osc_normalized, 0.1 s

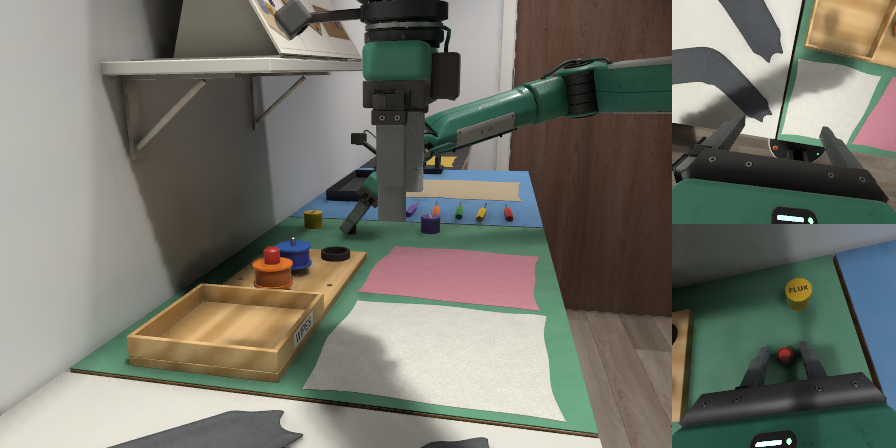R 753 -389 20, 60 0 -80, -1 -100 -1, 46. L 560 241 214, 0 0 -100, 0 -100 0, 110. Base. Camera 490 748 313, 24 -94 -24, -97 -24 -2

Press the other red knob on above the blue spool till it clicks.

[0.000, 0.000, 0.000, 0.000, 0.000, 0.000, 0.17, -0.003, -0.001, 0.002, 0.000, 0.000, 0.000, -1.00, 0.000, 0.000, 0.000]
